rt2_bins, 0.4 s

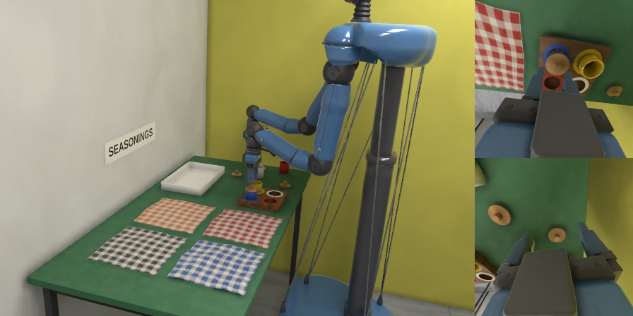R 539 -347 899, 0 0 -100, 0 -100 0, 94. L 408 114 922, 0 0 -100, -4 -100 0, 40. Base. Camera -34 1864 1614, 27 -91 -31, -95 -29 4

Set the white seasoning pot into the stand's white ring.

0 128 128 128 128 128 128 0 124 166 135 128 127 79 146 128 128 128
